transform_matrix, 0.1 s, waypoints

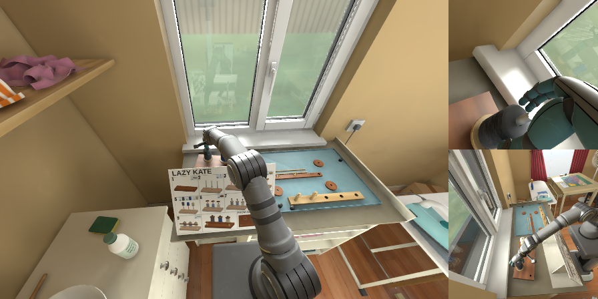R 646 214 119, 0 0 -100, 97 23 0, 53, tips 13 6 105, 18 72 105, 3 72 105. Base. Camera 22 154 717, 72 -5 -69, -6 -100 0
matrix: -0.227 0.974 -0.005 0.646 0.974 0.227 0.003 0.214 0.004 -0.004 -1.000 0.119; gripper: 0.053; thumb: 0.013 0.006 0.105; index: 0.018 0.072 0.105; middle: 0.003 0.072 0.105
base: 0.000 0.000 0.000

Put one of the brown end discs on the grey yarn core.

matrix: -0.227 0.974 0.003 0.644 0.974 0.227 0.003 0.212 0.002 0.003 -1.000 0.176; gripper: 0.056; thumb: 0.013 0.004 0.105; index: 0.018 0.075 0.105; middle: 0.003 0.075 0.105
base: 0.000 0.001 0.000
